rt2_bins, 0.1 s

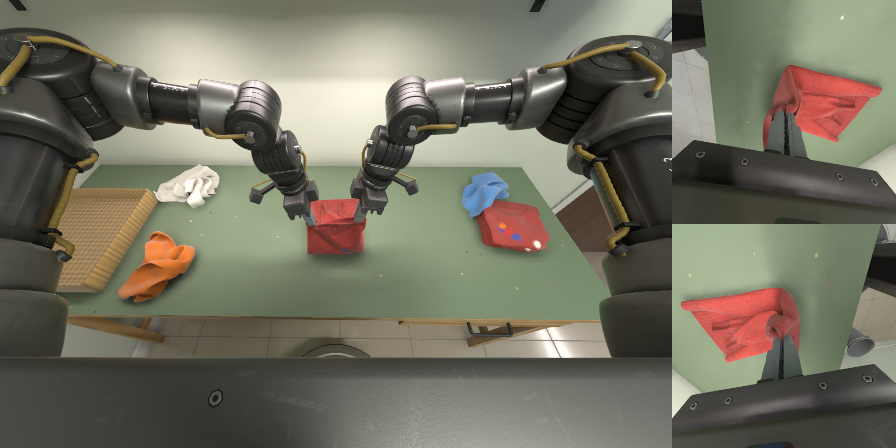R 484 -60 951, -6 21 -98, -100 -8 4, 3. L 474 67 951, -3 -22 -98, 100 7 -5, 3. Base. Head 0 54. Camera 123 0 1422, 58 0 -81, 0 -100 0

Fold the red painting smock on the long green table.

0 135 129 125 128 130 128 254 137 129 126 128 129 128 253 128 128 128 128 128
